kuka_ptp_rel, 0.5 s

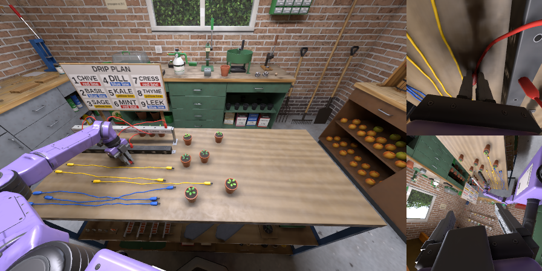R joints 153 83 94 88 98 131 -97, 310 -367 561, 37 78 -51, -89 14 -44, 94. L joints 92 82 74 78 79 95 48, 459 524 16, -3 -26 -97, 99 -12 0, 14. Torso joints 703. Base. Head 15 42. Camera 130 21 606, 72 19 -67, 26 -97 0

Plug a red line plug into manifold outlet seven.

L: PTP_REL {A1 5.11, A2 13.78, A3 2.67, A4 23.53, A5 -16.92, A6 -14.47, A7 19.88}
L: GRIP(0.0)
